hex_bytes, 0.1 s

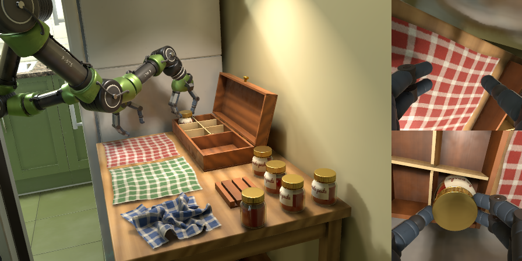R -72 431 1474, 0 100 -1, -85 0 -52, 43, tips 0 -33 144, 12 27 146, -12 26 146. L -270 456 1415, 34 91 23, 75 -41 52, 59, tips 0 39 145, 12 -37 147, -12 -37 147. Base. Camera 522, -2 33 94, 100 7 0

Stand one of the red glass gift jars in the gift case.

8017FF80D800800800C6980080080080080080080080080080080080080080080087A800800800800800800800800800800800800
